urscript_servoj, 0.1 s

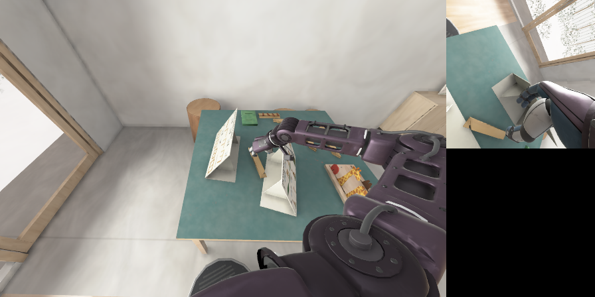R joints 62 83 -79 113 71 -48 -35, 432 -360 1138, 21 -45 -87, 49 82 -30, 44, tips 13 11 104, 20 68 105, 5 68 105, -8 34 55, -18 32 50. Torso joints 913. Base. Head -24 48. Camera 122 -36 1632, 61 -27 -74, -41 -91 0
servoj([1.0804, 1.4571, -1.3851, 1.9728, 1.2338, -0.8340, -0.6100])
rq_move(116)
set_thumb([0.013, 0.011, 0.104])
set_index([0.020, 0.068, 0.105])
set_middle([0.005, 0.068, 0.105])
set_ring([-0.008, 0.034, 0.055])
set_little([-0.018, 0.032, 0.050])
set_torso([0.913])
set_base([0.000, 0.000, 0.0000])
set_head([-0.4205, 0.8395])

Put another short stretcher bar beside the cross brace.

servoj([1.0653, 1.4980, -1.3792, 1.8704, 1.2404, -0.8526, -0.6976])
set_thumb([0.013, 0.010, 0.104])
set_index([0.020, 0.067, 0.105])
set_middle([0.005, 0.067, 0.105])
set_ring([-0.009, 0.034, 0.055])
set_base([0.000, 0.000, 0.0001])
set_head([-0.4175, 0.8395])
